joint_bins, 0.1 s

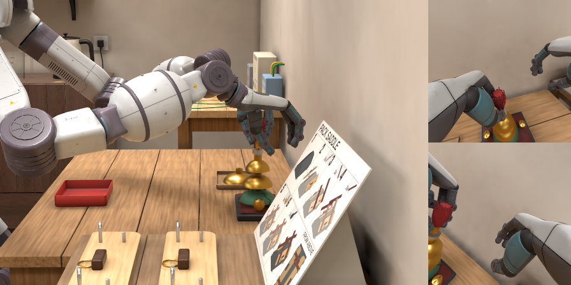R joints 55 46 -23 98 36 -53 20, 853 -360 230, 33 4 -94, 94 10 34, 41, tips 21 27 153, 34 88 155, 9 88 154. L joints 71 6 -47 85 25 -71 55, 825 -186 208, -2 -40 -91, -100 5 -1, 1, tips 21 -44 153, 24 -76 155, 9 -56 79. Torso joints 466. Base. Camera 492 -1942 590, 12 97 -22, 99 -12 0

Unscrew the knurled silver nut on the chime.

128 128 128 128 128 128 128 87 128 128 128 128 128 128 128 128 128 128 128 128 129 128 127 128 0 128 128 128 128 128 128 128 128 128 128 128 128 128
